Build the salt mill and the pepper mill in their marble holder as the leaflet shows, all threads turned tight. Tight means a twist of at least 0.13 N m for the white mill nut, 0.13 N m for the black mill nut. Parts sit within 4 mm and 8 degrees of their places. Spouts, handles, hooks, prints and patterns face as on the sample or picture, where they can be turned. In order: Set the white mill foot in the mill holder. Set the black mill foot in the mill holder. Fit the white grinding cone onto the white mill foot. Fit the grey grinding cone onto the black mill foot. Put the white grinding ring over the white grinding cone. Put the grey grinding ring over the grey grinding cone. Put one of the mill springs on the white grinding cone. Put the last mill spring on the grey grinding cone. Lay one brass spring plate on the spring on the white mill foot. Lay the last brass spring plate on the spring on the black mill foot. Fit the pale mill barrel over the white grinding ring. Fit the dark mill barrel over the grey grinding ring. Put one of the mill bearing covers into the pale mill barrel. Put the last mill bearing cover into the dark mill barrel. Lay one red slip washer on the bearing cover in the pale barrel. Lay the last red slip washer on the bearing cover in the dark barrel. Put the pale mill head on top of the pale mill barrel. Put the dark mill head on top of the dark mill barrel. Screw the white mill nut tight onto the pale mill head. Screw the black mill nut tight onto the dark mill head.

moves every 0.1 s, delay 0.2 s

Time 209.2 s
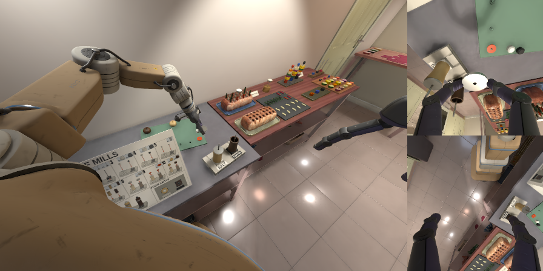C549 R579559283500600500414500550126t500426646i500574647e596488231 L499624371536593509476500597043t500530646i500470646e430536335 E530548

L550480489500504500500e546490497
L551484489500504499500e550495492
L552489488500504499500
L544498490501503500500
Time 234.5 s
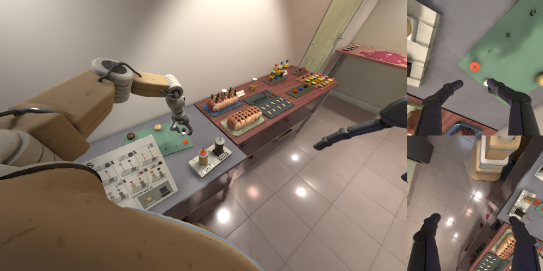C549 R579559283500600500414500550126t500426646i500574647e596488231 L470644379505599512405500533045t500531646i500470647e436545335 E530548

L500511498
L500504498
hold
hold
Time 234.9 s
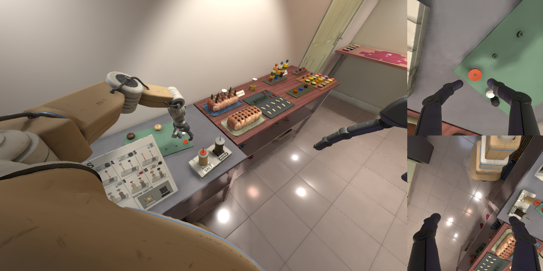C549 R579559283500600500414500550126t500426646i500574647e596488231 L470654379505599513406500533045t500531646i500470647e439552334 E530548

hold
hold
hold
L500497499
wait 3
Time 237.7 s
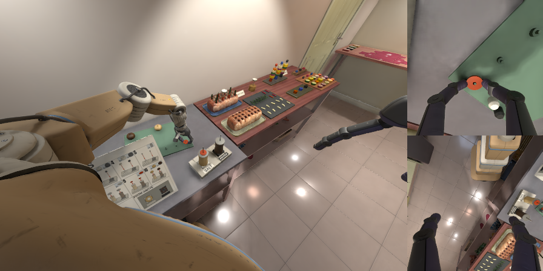C549 R579559283500600500414500550126t500426646i500574647e596488231 L470662380505599513405500533025t500520646i500478646e444558332 E530548

L501484497e499487504
L507477495501500501500
L514472492501499501500
L524466489500498500500
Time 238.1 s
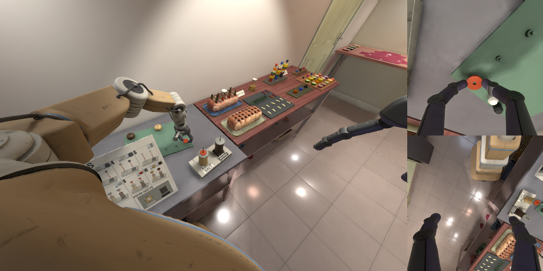C549 R579559283500600500414500550126t500426646i500574647e596488231 L471658379505599513405500533025t500520646i500478646e442555333 E530548

L531464486499497500500
L535463484500496500500
L535463483500496500500
L536462483500496500500
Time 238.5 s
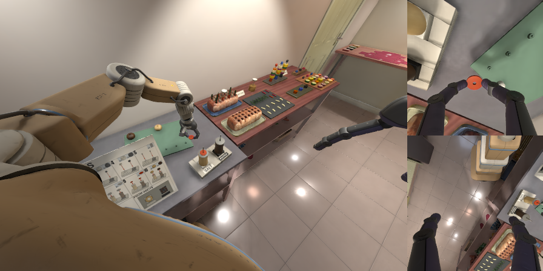C549 R579559283500600500414500550126t500426646i500574647e596488231 L484642374504599514404500528025t500520646i500478646e444544335 E530548

L535462483499496500500
L536462484499496500500
L536464484500496501500
L537468482500496501500e537481489
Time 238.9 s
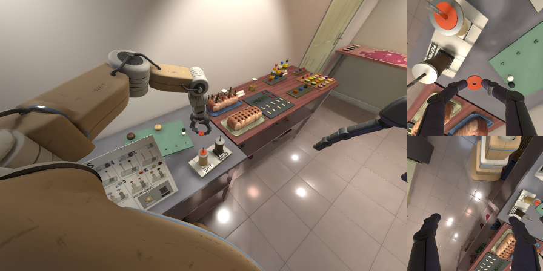C549 R579559283500600500414500550126t500426646i500574647e596488231 L499626368504599514403500523025t500520646i500478646e453536334 E530548

L538473482500497500500e539482486
L533488484500497500500e537492485
L527503487
L517509491500499500500
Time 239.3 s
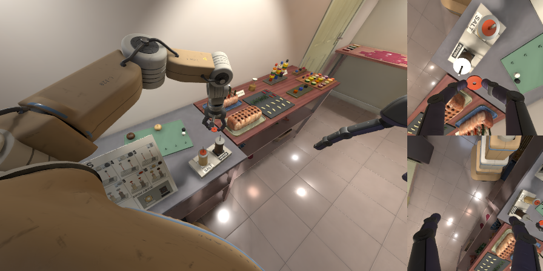C549 R579559283500600500414500550126t500426646i500574647e596488231 L514616361502599514402499517025t500520646i500478646e467529329 E530548

L508508495
L501504498
hold
L498499499
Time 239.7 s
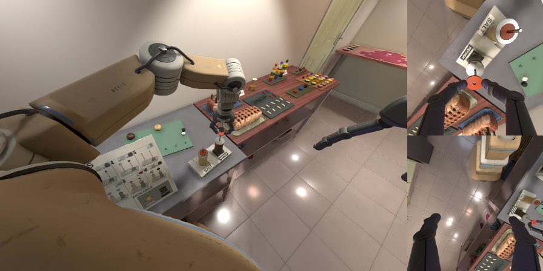C549 R579559283500600500414500550126t500426646i500574647e596488231 L520620359501599514401499516025t500520646i500478646e473532326 E530548

hold
hold
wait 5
L497499498
hold
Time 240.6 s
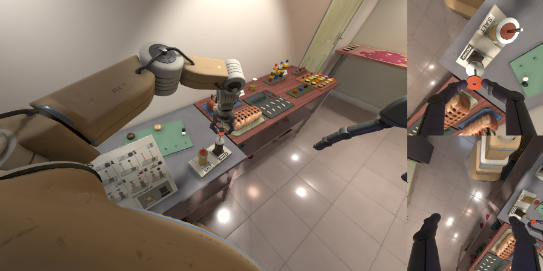C549 R579559283500600500414500550126t500426646i500574647e596488231 L520620359502599514401499517025t500520646i500478646e473532326 E530548

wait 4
L499499499
hold
hold
hold
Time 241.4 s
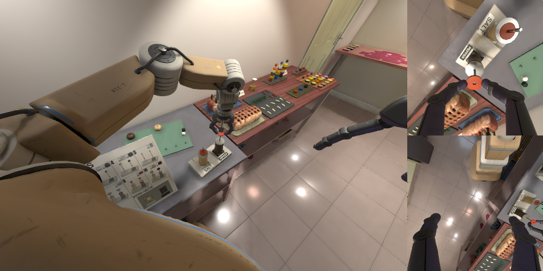C549 R579559283500600500414500550126t500426646i500574647e596488231 L519620359502599514401499517025t500520646i500478646e472532327 E530548

hold
L498501500499500499500
L498502500
L498503499
L499503498
L499502498
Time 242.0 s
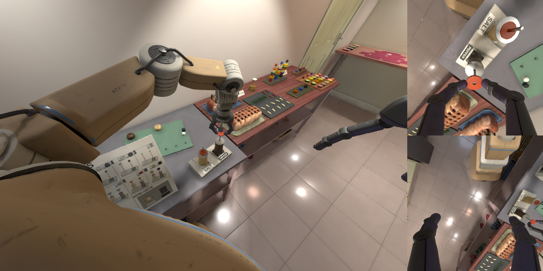C549 R579559283500600500414500550126t500426646i500574647e596488231 L519621360503599513401500517025t500520646i500478646e472533327 E530548

L499502498
L499503499
L499502499
hold
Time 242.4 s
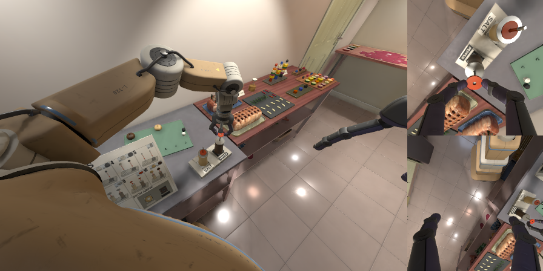C549 R579559283500600500414500550126t500426646i500574647e596488231 L519623359502599513401500517025t500520646i500478646e472534327 E530548

hold
L498502498
L498506498
L499512498
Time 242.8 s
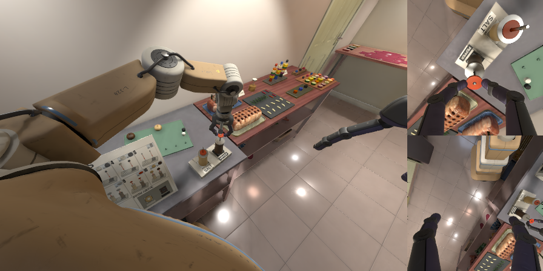C549 R579559283500600500414500550126t500426646i500574647e596488231 L519624360502599513401500517025t500520646i500478646e473535327 E530548

L499516498501500500500
L499514498
L499510498
L499504499
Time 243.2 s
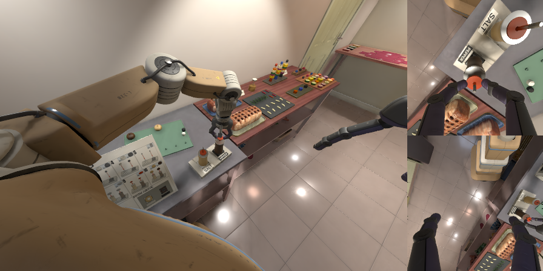C549 R579559283500600500414500550126t500426646i500574647e596488231 L519631359502599514401500517025t500520646i500478646e474539326 E530548

L498502498
hold
hold
L499498499
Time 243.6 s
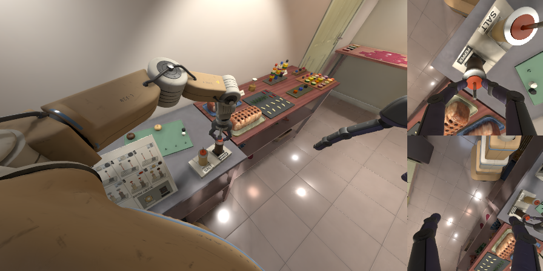C549 R579559283500600500414500550126t500426646i500574647e596488231 L519632359502599514401500517025t500520646i500478646e474540326 E530548

hold
hold
Lt500493498i500511497
Lt500498499i500504499
L499498498t500501500i500499500
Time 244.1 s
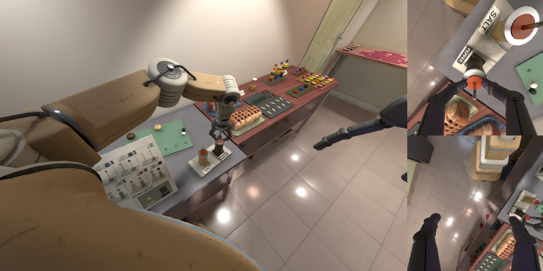C549 R579559283500600500414500550126t500426646i500574647e596488231 L519632360502599514401500517025t500520646i500478646e474540326 E530548

Lt500503500i500497500
Lt500504500i500495500
Lt500508500i500493500
Lt500506500i500496500
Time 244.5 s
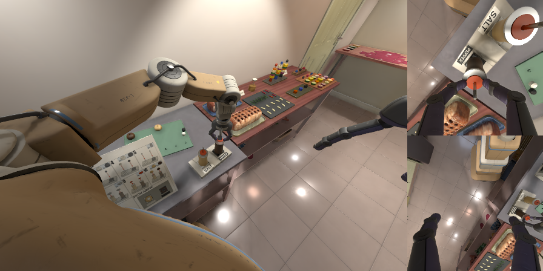C549 R579559283500600500414500550126t500426646i500574647e596488231 L519632360502599514401500517031t500523646i500475647e474540326 E530548

hold
hold
L498498498
L498496498
L498491499
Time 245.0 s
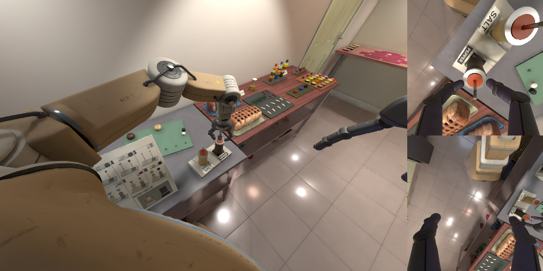C549 R579559283500600500414500550126t500426646i500574647e596488231 L519632359502599514401500517041t500529646i500471647e474540326 E530548

L498485499
L496476499501499500500
L491469502502499500500t500502500i500497500
L477468509503498500500
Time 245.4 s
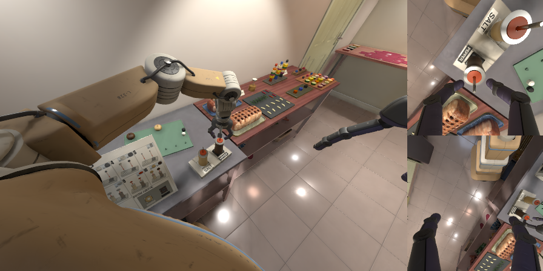C549 R579559283500600500414500550126t500426646i500574647e596488231 L519628360502599514401500516041t500529646i500471647e473538326 E530548

L463475516504498499500t500505500i500495500
L455489520505498499500i500496500
L451503522505498500500t500505500i500495500e460497510
L450513522505497500500t500505500i500495500
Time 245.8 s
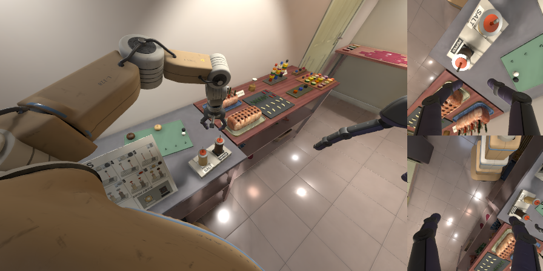C549 R579559283500600500414500550126t500426646i500574647e596488231 L508616365503598520401501514048t500533646i500468647e462530331 E530548

L452517521505497499500i500495500
L454519520506498499500t500503500i500497500
L454518520506498500500
L453518521506497500500
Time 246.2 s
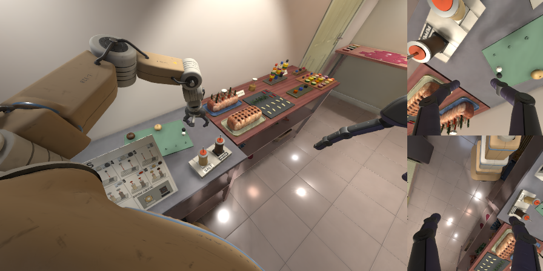C549 R579558283500600500414500550126t500426646i500574647e596488231 L485624377503596529400500510059t500538646i500462647e439532335 E530548

L453519522506497500500
L455519520506498500500e475510497
L454518520507498500500
L454518521507497499500
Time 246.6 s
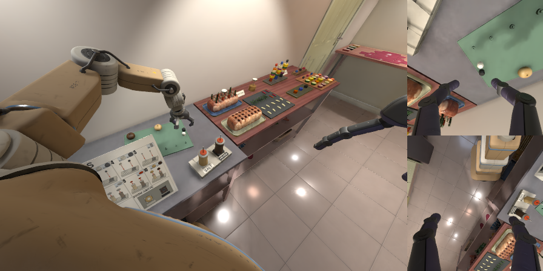C549 R579558283500600500414500550126t500426646i500574647e596488231 L465633387502593536400500506060t500539646i500462647e426537334 E530548

L455518520506497499500
L455518521506498500500
L455518521506498500500
L455519520506498500500
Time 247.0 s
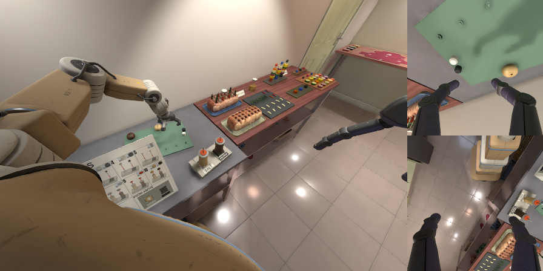C549 R579559283500600500414500550126t500426646i500574647e596488231 L448640396501590544400500503060t500539646i500462647e418542332 E530548

L456519520505498500500
L463516517504498500500
L472513512504499500500
L482509507503499500500
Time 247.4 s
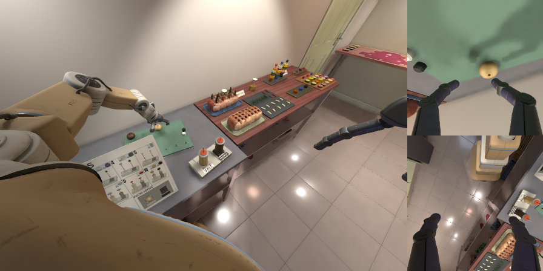C549 R579559283500600500414500550126t500426646i500574647e597488231 L427650406499586550400500499061t500539646i500462647e414552330 E530548

L491505503
L497501500
hold
hold
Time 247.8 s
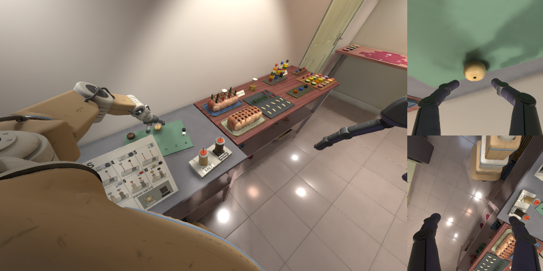C549 R579559283500600500414500550126t500426646i500574647e597488231 L421654409499585552400500498061t500539646i500462647e416557329 E530548

hold
hold
L501497498
L502497498
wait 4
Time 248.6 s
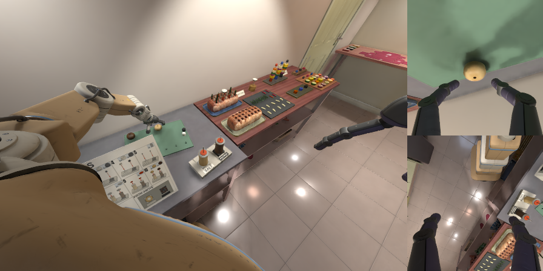C549 R579559283500600500414500550126t500426646i500574647e597488231 L421653409499585552400500498061t500539646i500462647e416557329 E530548

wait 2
L501501499501500500500
L501504499
L501509499
L501511499
L500509498
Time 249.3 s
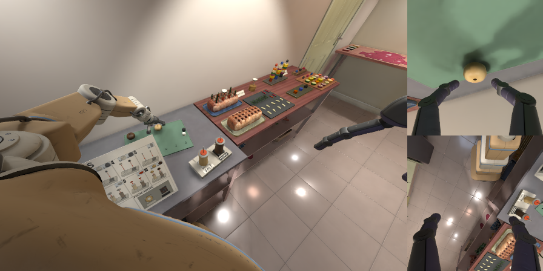C549 R579559283500600500414500550126t500426646i500574647e597488231 L421655410499585553400500498061t500539646i500462647e417558329 E530548

L501505497t500495500i500505500
L501502497
L500501497t500495500i500505500
L500499498t500495500i500505500
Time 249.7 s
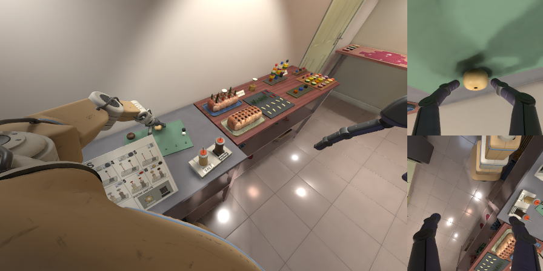C549 R579559283500600500414500550126t500426646i500574647e597488231 L421660410499585553400500498056t500537646i500464647e421564328 E530548

L500498498t500494500i500505500
L501499498t500494500i500505500
Lt500498499i500503499
Lt500495498i500510498
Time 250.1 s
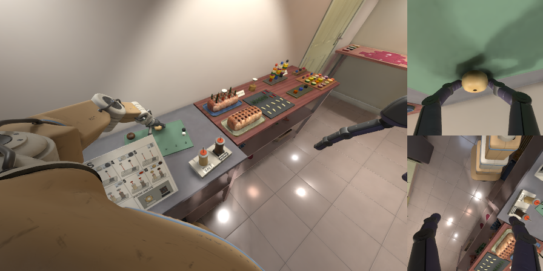C549 R579559283500600500414500550126t500426646i500574647e597488231 L421661410499585553400500498046t500531647i500468647e422566328 E530548

Lt500491497i500516496
L500498497t500488497i500517496
Li500517496
L500496497
L501490497
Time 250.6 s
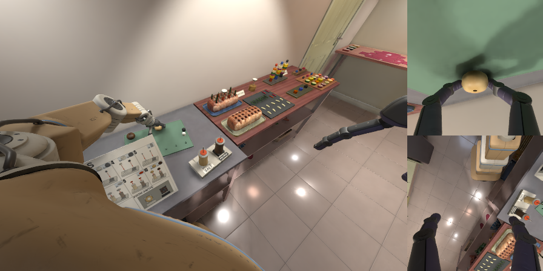C549 R579559283500600500414500550126t500426646i500574647e596488231 L421661410499585553400500498043t500530646i500470646e422566328 E530548

L501483497
L504473494
L509465490500501500500
L514457485
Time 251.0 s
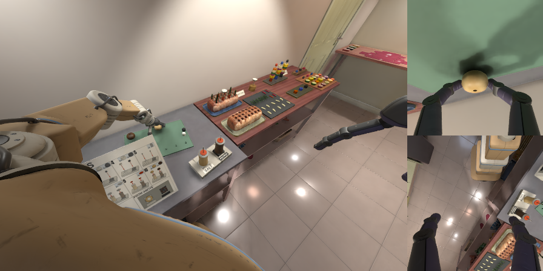C549 R579559283500600500414500550126t500426646i500574647e597488231 L422657409499585553400500498043t500530646i500470646e416558329 E530548

L518451482500502500500
L521448480500502500500e480466495
L522448479500502500500
L522450479500502500500
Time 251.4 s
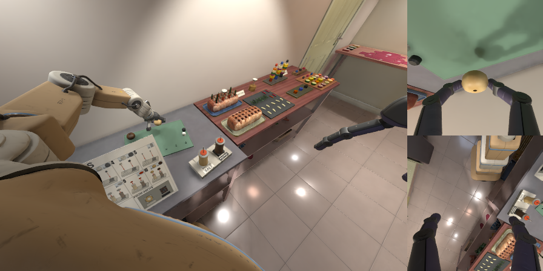C549 R579559283500600500414500550126t500426646i500574647e597488231 L428638403500584554400500500043t500530646i500470646e404543327 E530548

L523450479500502500500
L524451478499502500500
L526452476499502500500
L529455475499502500500
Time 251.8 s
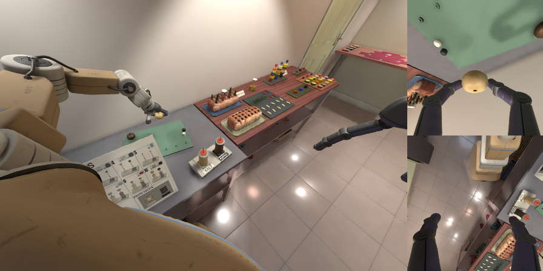C549 R579559283500600500414500550126t500426646i500574647e597488231 L438618395502584554400500503043t500530646i500470646e399534323 E530548

L532459473499502500500e512479505
L536470470500502500500e518480508
L539481466500502501500
L542497465499502501500
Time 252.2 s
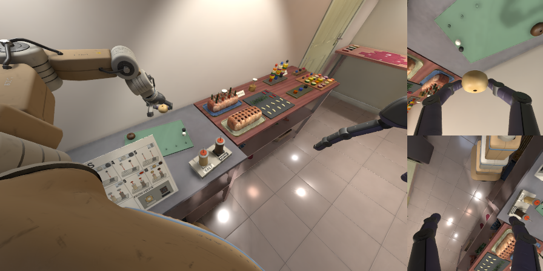C549 R579559283500600500414500550126t500426646i500574647e597488231 L450600384504584554400501507043t500530646i500470646e402527325 E530548

L543510465499502500500e542489516
L542517463499502500500e547490515
L541517462499503500500e552490512
L539518461e558492509
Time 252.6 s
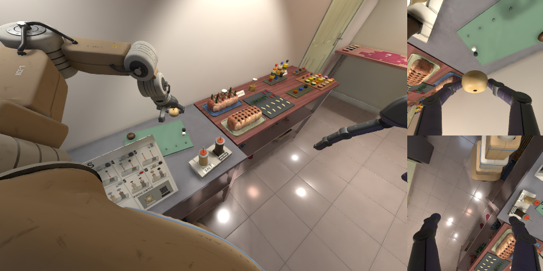C549 R579559283500600500414500550126t500426646i500574647e596488231 L468601370505584554401500510043t500530646i500470646e418521331 E530548

L539517460500502500500e563493505
L538517460500502500500e564497500
L536517461499502500500e564498493
L531516466e557500489
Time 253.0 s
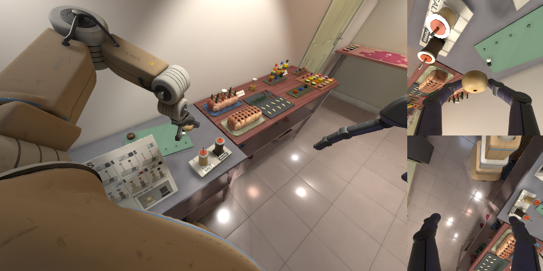C549 R579559283500600500414500550126t500426646i500574647e596488231 L484609354507584554401500514043t500530646i500470646e445519333 E530548

L524512473500501499500e543504489
L516510481
L508506490
L503502495499501500500
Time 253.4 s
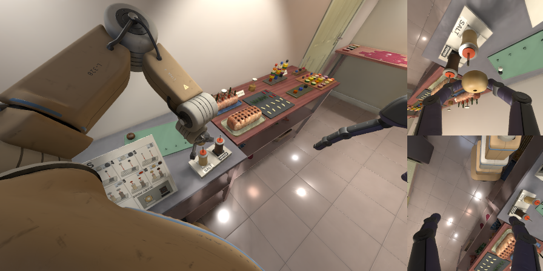C549 R579559283500600500414500550126t500426646i500574647e596488231 L495615342508584553401500515043t500530646i500470646e462519329 E530548

hold
hold
hold
hold
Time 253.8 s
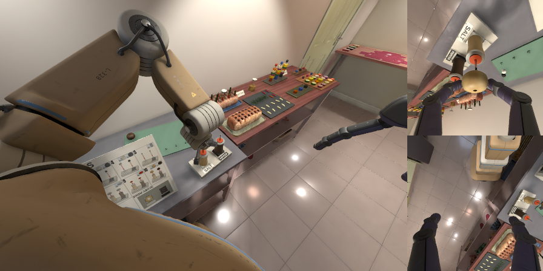C549 R579559283500600500414500550126t500426646i500574647e596488231 L498617340509585552401500516043t500530646i500470646e466521328 E530548

hold
L499499499
L498500500
hold
hold
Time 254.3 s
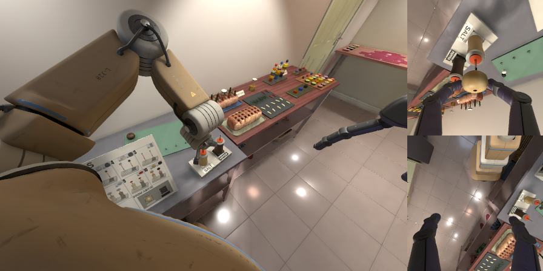C549 R579559283500600500414500550126t500426646i500574647e596488231 L498618340509585552401500516043t500530646i500470646e466521328 E530548

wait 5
L499501499
L498502499
L498502499
L499502499
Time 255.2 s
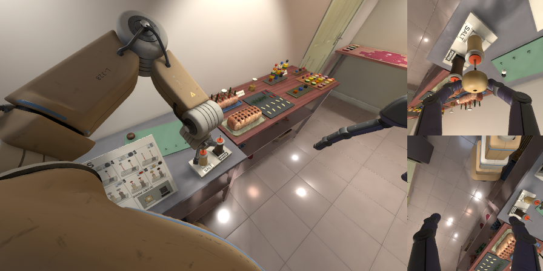C549 R579559283500600500414500550126t500426646i500574647e596488231 L498618340509585552401500516043t500530646i500470646e465521329 E530548

L500503499
L500503499
L499502499
L499501499
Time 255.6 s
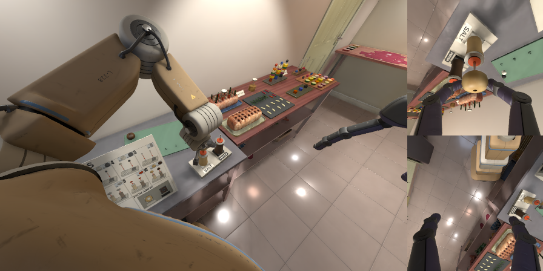C549 R579559283500600500414500550126t500426646i500574647e596488231 L497620340509585552401500516043t500530646i500470646e465523329 E530548

hold
hold
hold
L499503498
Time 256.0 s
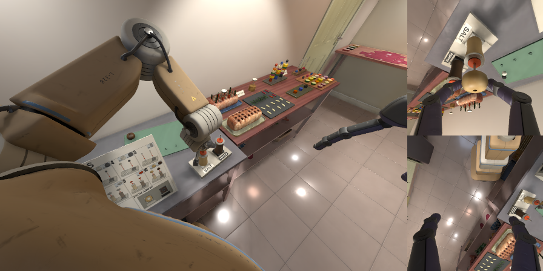C549 R579559283500600500414500550126t500426646i500574647e596488231 L497621340509585552401500516043t500530646i500470646e465524329 E530548

L499507498
L500513499
L500518499
L499516499
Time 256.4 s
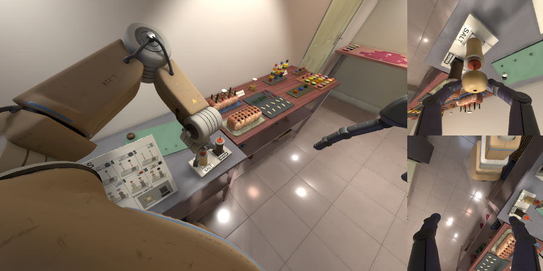C549 R579559283500600500414500550126t500426646i500574647e596488231 L497625340508585552401500516043t500530646i500470646e466527329 E530548

L499510498
L500505498
L500502498
hold
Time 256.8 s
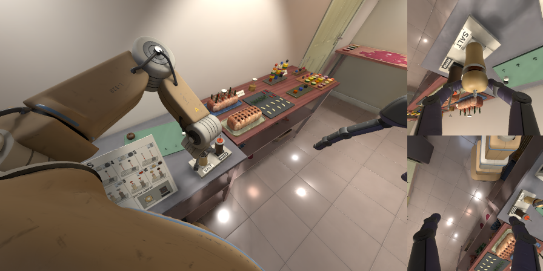C549 R579559283500600500414500550126t500426646i500574647e596488231 L497630340509585552401500516043t500530646i500470646e467531329 E530548

hold
hold
L499499499
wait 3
Lt500493499i500510498
Lt500499500i500502500
Lt500502500i500498500
Lt500504500i500496500
Lt500504500i500496500
Lt500503500
Lt500502500i500498500
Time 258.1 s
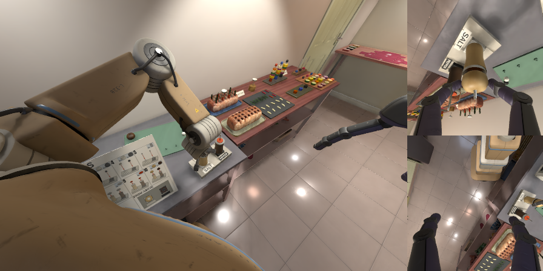C549 R579559283500600500414500550126t500426646i500574647e596488231 L497631340509585552401500516049t500533646i500467646e467532330 E530548

hold
Lt500501500i500499500
L500497499
L500495499
L499490498
L499482499500499500500e500483498
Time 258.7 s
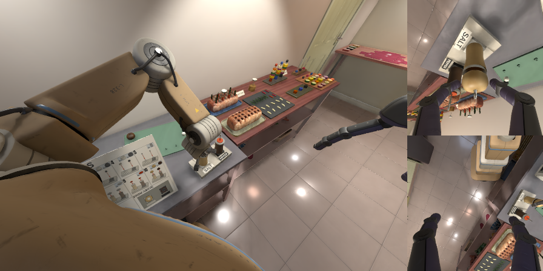C549 R579559283500600500414500550126t500426646i500574647e596488231 L497630340509585552401500516055t500536646i500465646e467532330 E530548

L498472500500497500500e497476498
L493463504499495501500t500501500i500499500e490471498
L484458511499492501500
L473460518498490500500t500501500i500498500
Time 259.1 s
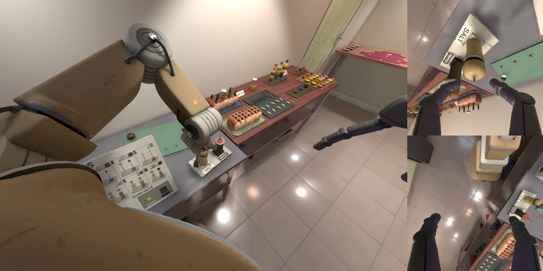C549 R579559283500600500414500550126t500426646i500574647e596488231 L496619341506585552401500512055t500536646i500465646e465522329 E530548

L464470525498489500500t500501500
L458481529498488500500t500502500
L455489531498488500500
L454494532498488500500i500499500e454501501
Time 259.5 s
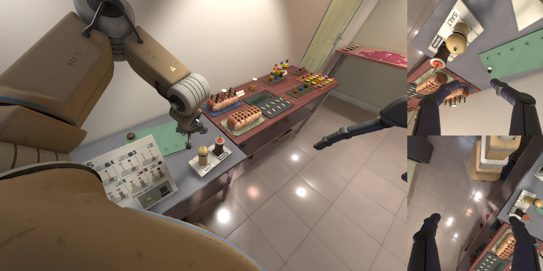C549 R579559283500600500414500550126t500426646i500574647e596488231 L485607350500586550400500499057t500537646i500463646e451513330 E530548

L454498530498487500500e459503499
L453498528498487500500i500499500e461506497
L452498526498487500500e462507495
L451499522498487500500e466508494
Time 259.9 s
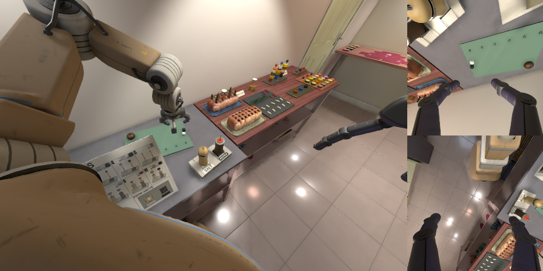C549 R579559283500600500414500550126t500426646i500574647e596488231 L464606363491588546402500480059t500539646i500463646e430513331 E530548

L449498520498487500500e467508492
L449498517498487499500e469511491
L447499514498487499500e468516490
L448500511499488500500
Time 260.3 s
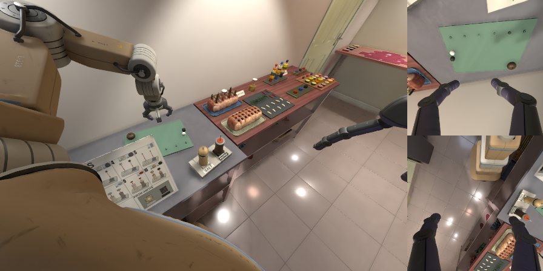C549 R579559283500600500414500550126t500426646i500574647e596488231 L439606375483591539409500459060t500539646i500462646e409518327 E530548

L447505509499488500500
L449512509499488500500e481518492
L452521509499489499500e486522495
L456528509499491499500e491524498
